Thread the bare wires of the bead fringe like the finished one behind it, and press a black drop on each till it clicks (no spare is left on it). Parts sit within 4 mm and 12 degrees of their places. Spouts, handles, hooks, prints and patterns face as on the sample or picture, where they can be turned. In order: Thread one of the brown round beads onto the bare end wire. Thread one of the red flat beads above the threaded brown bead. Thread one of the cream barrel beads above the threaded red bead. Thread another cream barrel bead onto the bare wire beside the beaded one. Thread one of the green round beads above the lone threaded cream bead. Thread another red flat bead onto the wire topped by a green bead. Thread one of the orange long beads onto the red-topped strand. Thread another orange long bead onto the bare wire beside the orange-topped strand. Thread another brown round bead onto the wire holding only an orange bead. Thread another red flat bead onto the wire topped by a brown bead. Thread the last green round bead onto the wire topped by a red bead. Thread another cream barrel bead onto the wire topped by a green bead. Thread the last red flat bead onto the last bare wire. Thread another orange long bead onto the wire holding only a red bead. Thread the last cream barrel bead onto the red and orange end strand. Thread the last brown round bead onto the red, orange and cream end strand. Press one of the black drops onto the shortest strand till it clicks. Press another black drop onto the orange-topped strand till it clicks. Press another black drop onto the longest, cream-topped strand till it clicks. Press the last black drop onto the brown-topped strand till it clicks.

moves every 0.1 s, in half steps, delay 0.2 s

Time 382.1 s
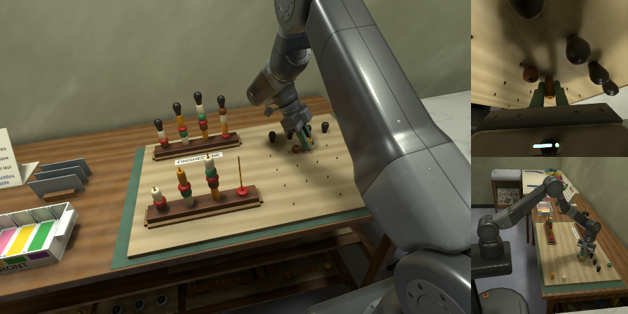C538 R549627419542587474553500585019e528514366

R500484498
R495468495
R480450482500508500500
R462438466500516500500
R444438451500524500500
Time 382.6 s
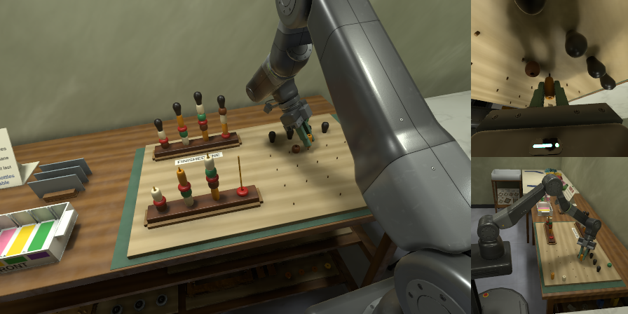C538 R548623418542587473553500585019e529512364

R433446439500530500500
R426452435500532500500
R423454433498534500500
R423456433498534500500
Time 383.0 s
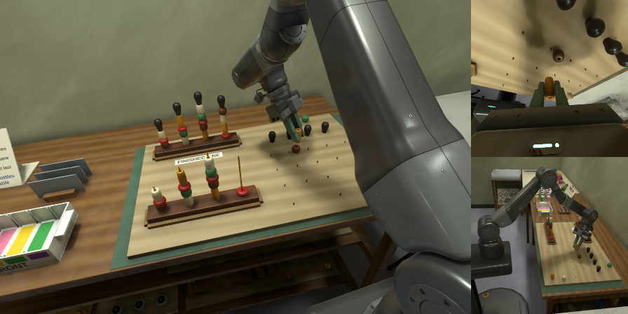C538 R535610407537587467568499573019e525503356

R425458433500534500500
R423458433500534502500
R423458433498534502500
R423458433498534500500
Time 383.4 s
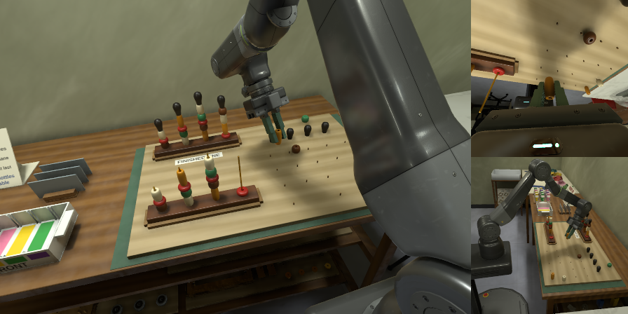C538 R518601393527587459584499554019e521495346

R424458435498534500500
R429460438500530500500
R436464445500528502500
R454474459498522502500
